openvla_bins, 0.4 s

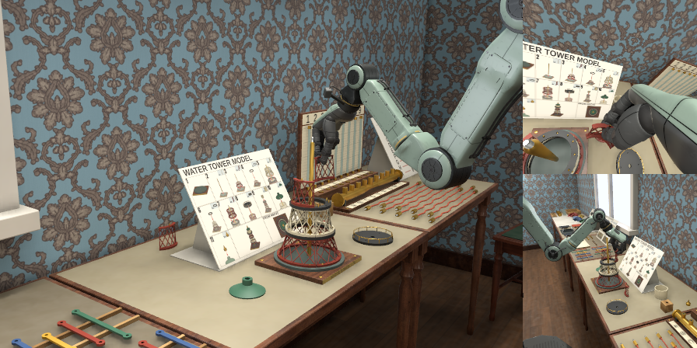R 177 -46 1604, -12 99 3, -42 -7 90, 0, tips 20 47 148, 30 61 150, 8 63 149, -14 52 67. Base. Camera 1348, 1 -98 -22

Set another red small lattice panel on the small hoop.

72 144 93 127 77 117 0 128 128 128 128 128 128 128 128 128 128 128 128 128 128 128
